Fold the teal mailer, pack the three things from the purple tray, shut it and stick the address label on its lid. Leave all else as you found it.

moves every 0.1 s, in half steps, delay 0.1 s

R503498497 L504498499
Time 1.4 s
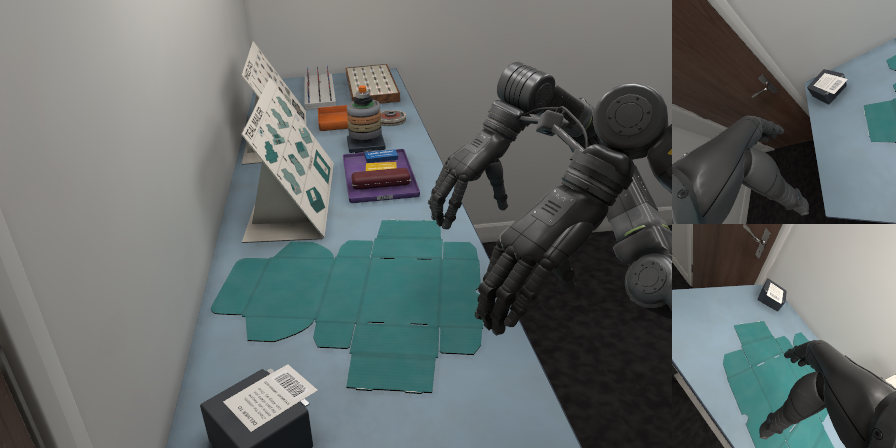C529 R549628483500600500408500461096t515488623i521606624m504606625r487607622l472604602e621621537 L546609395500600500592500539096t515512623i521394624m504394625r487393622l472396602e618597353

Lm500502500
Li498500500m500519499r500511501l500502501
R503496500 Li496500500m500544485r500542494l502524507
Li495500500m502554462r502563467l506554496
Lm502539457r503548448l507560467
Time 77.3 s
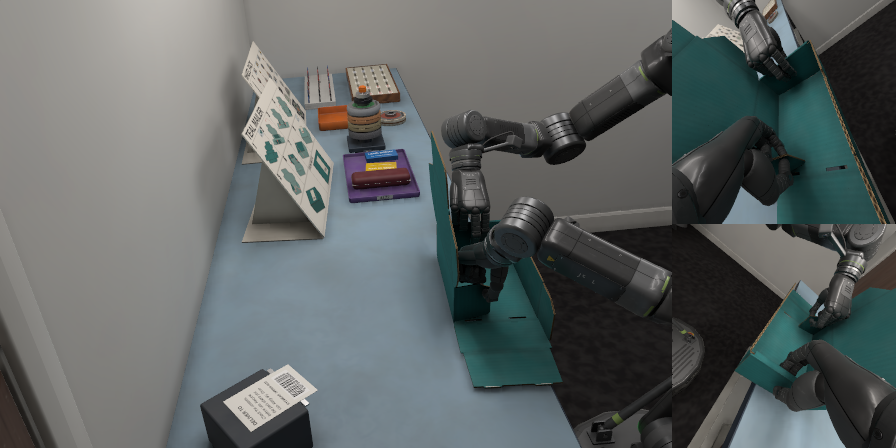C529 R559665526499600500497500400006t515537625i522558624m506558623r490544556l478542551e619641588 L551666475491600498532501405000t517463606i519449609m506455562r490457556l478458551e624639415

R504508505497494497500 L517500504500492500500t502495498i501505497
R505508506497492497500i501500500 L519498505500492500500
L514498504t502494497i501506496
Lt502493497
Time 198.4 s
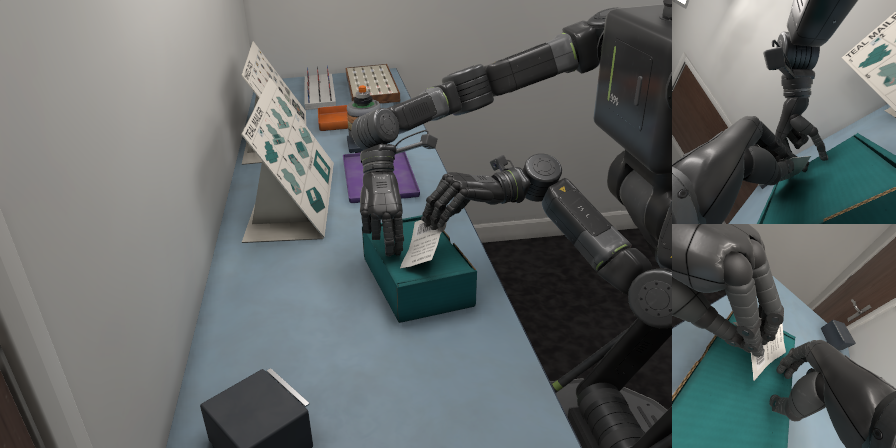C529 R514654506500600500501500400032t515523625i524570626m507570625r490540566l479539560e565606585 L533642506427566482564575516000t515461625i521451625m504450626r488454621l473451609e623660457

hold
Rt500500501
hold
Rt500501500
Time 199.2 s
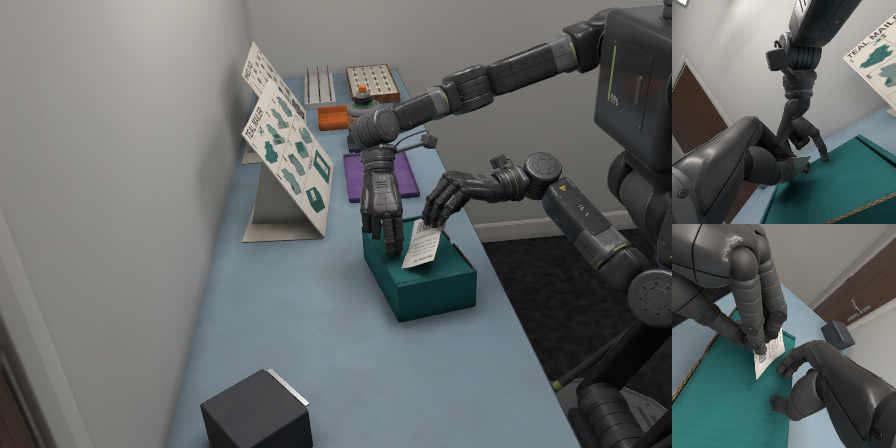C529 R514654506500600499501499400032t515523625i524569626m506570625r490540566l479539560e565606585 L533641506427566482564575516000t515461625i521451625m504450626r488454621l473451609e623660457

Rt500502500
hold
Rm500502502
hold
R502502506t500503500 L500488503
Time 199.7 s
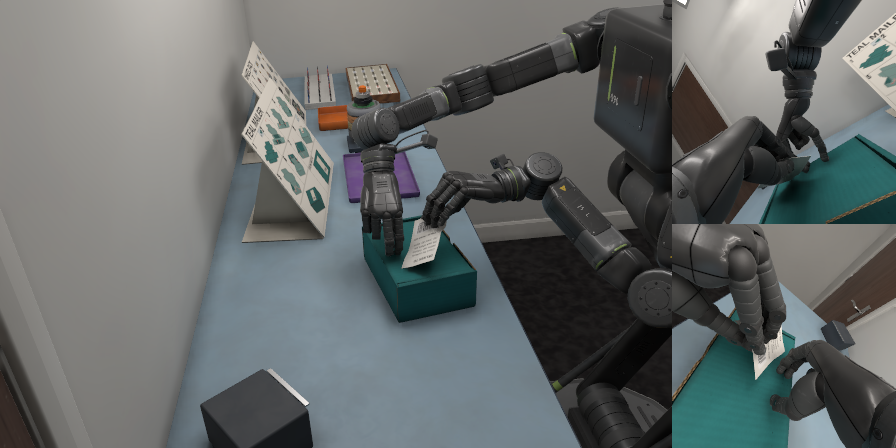C529 R514654506499600499501499400032t515523625i524569626m506570625r490540566l479539560e565606585 L533641506427566482564575516000t515461625i521451625m504450626r488454621l473451609e623660457

R502488506t500503499m500502501 L498476504e484494503
R499470506 L498466504504508499500e481490490
R495452504t500499500m500500499 L498466501509518498500
R492444506m500498499 L498472501512528495500
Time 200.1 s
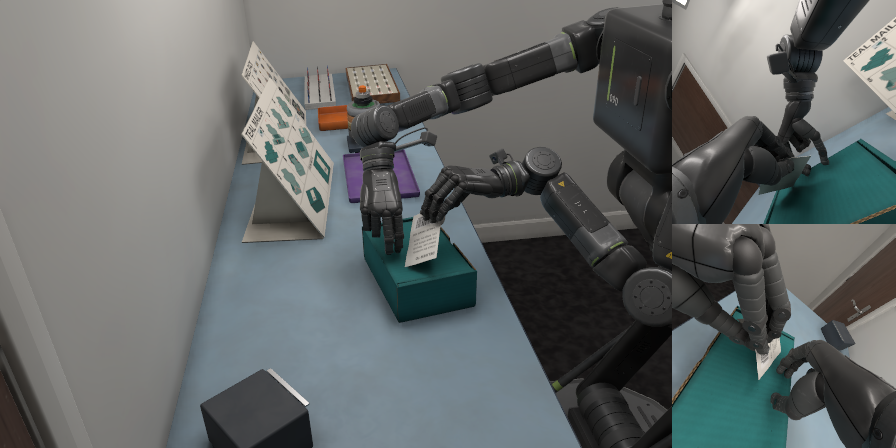C529 R514652506500600500501500400029t515526624i524569626m506572627r490540566l479539560e565605586 L532638507427566484564575515000t515461625i521451625m504450626r488454621l473451609e620659457

R491438505 L498476501515534496500
R488438507 L497482503515538496500
R487438506 L494488502517538496500
R491456505 L493494504516540494500
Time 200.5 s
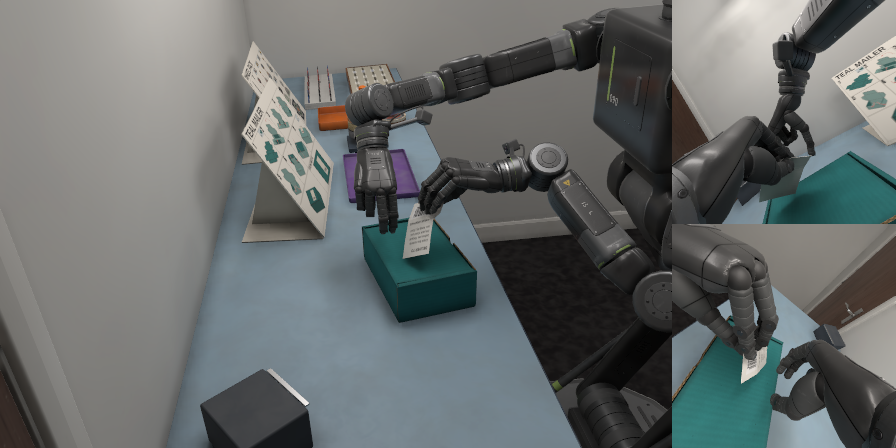C529 R512639507500600500501500400030t515524625i524569626m506570626r490540566l479539560e563598585 L531633508428569508570571506000t515461625i521451625m504450626r488454621l473451609e620653443

L492496506516540494500e502450426
R501494504 L492496506516540494500e500446428
L491496505516538494500e499446436
L491496505516538494500e496444441
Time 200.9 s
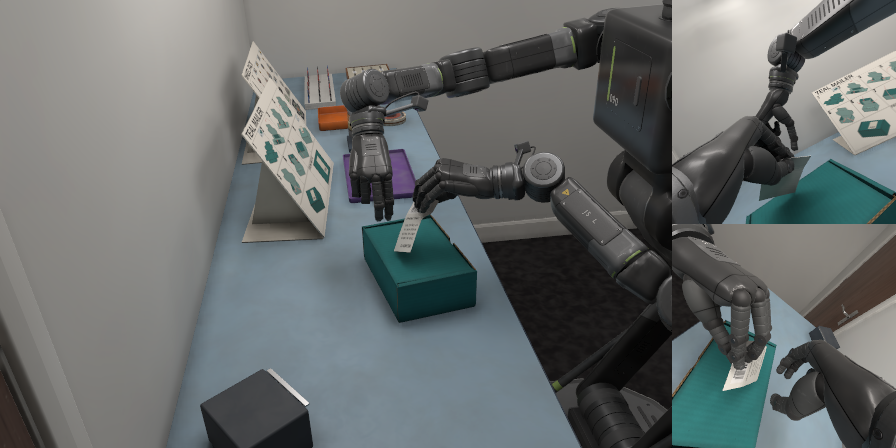C529 R511635508500600500501500400030t515524625i524569626m506570626r490540566l479539560e563596584 L529633510437569534573569495000t515461625i521451625m504450626r488454621l473451609e620643430

L492496506516538494500
L494504505515532496500
L497514503510522497500
L504526502506514498500
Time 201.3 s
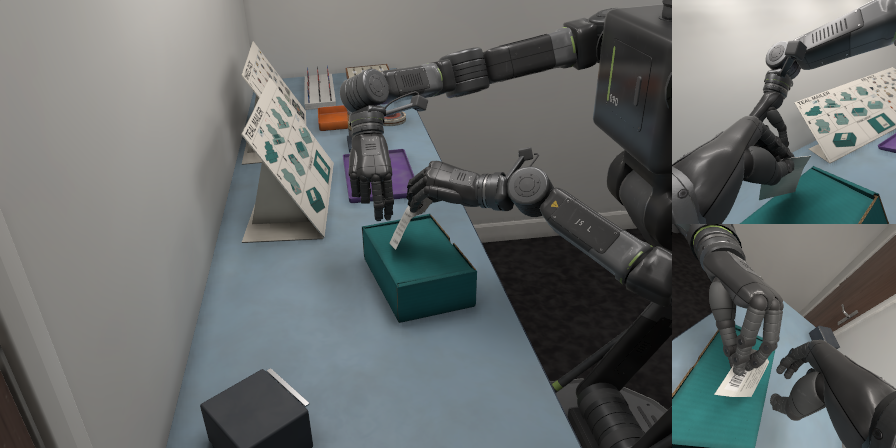C529 R511635508500600500501500400030t515524625i524569626m506570626r490540566l479539560e563596584 L528633511448567553573567486000t515461625i521451625m504450626r488454621l473451609e619635423

L511534501t502482493i499504498r499500500
L520538502
L524538501
L526536500
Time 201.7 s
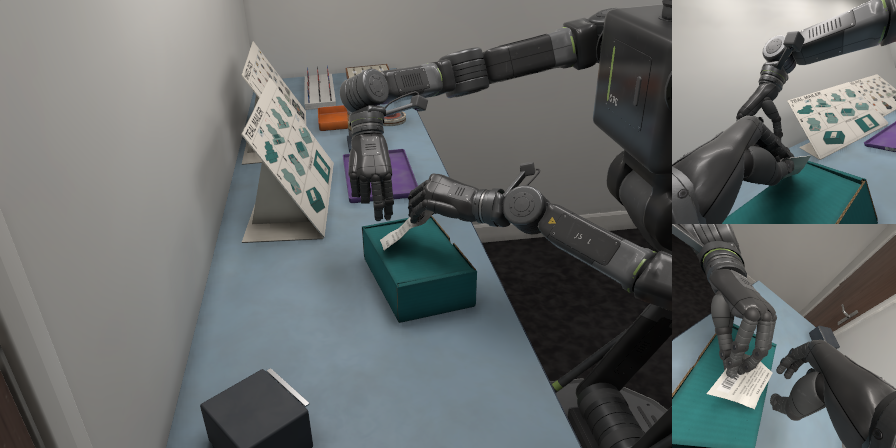C529 R511635508500600500501500400030t515524625i524569626m506570626r490540566l479539560e563596584 L530640511453566558572567483000t515461624i521451625m504450626r487454621l473451609e624636421

L524534498
L520534499
L517534499
L514530499
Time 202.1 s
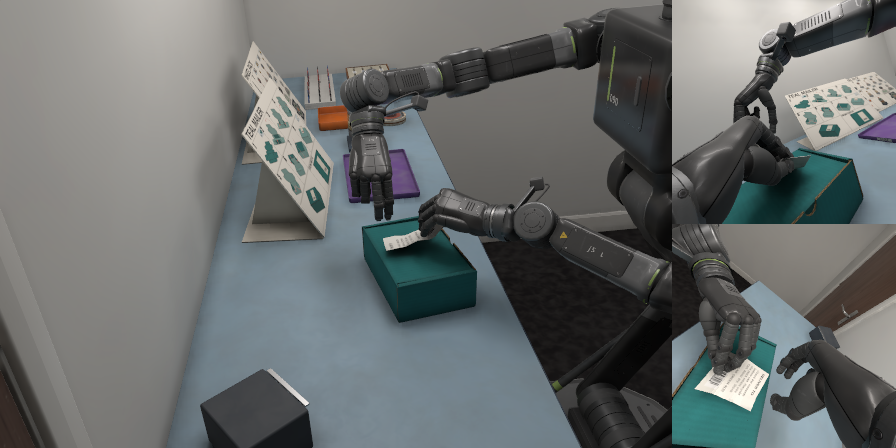C529 R511635508500600500501500400030t515524625i524569626m506570626r490540566l479539560e563596584 L534647510452566558572567483000t515461624i521451625m504450626r487454621l473451609e630640422

L513528500
L508516501
L504506502
hold
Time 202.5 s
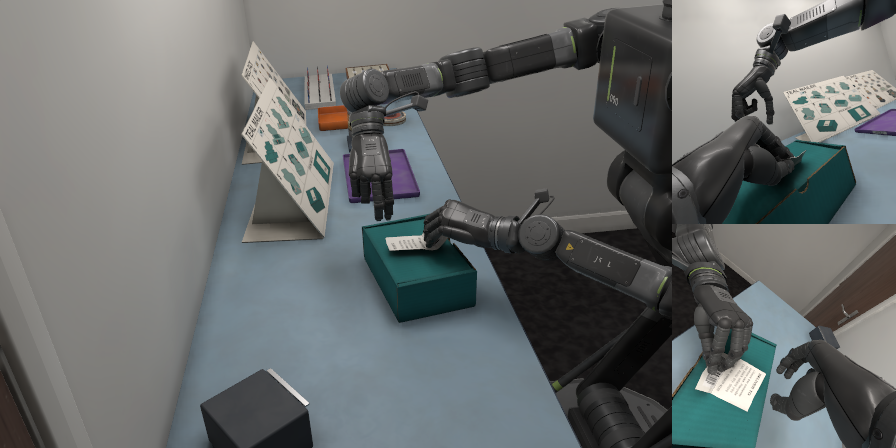C529 R511635508500600500501500400030t515524625i524569626m506570626r490540566l479539560e563596584 L536652510452566558572567483000t515461624i521451625m504450626r487454621l473451609e633641423

hold
R507518499500498500500 L500498503500496500500
R515536496500496500500 L499494506500492500500
R519550495 L501494507500486500500
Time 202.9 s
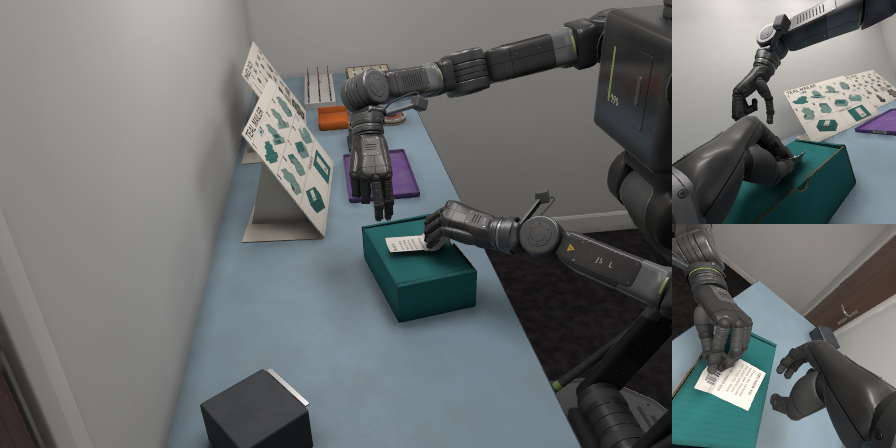C529 R511636508500600500501500400030t515524625i524569626m506570626r490540566l479539560e563597584 L536651510452566558572567484000t515461624i521451625m504450626r487454621l473451609e633642424

R516548494498496501500e504524505 L501496507500482500500
R519548495 L504498507500480500500
R517544496500496500500 L504498507500482500500
R513530497 L502498506500488500500
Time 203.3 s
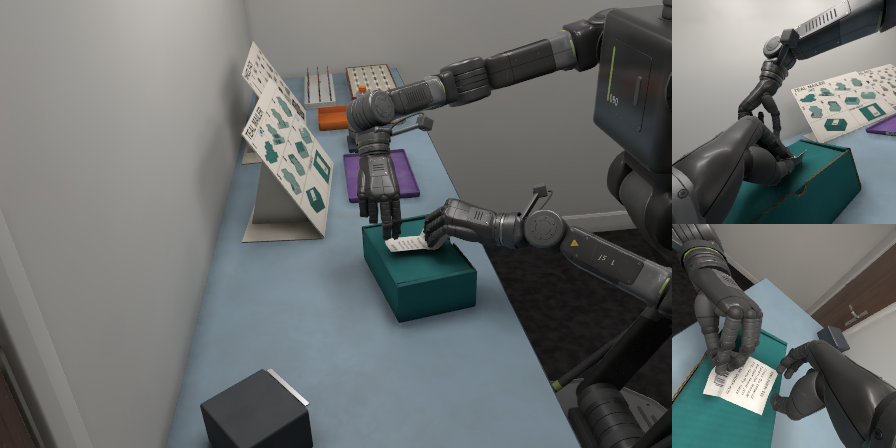C529 R514647506500600500504500400030t515524625i524569626m506570626r490540566l479539560e564603585 L536651511445566552574567493000t515461624i521451625m504450626r487454621l473451609e638651433

Lt502484494r501502499
hold
hold
hold
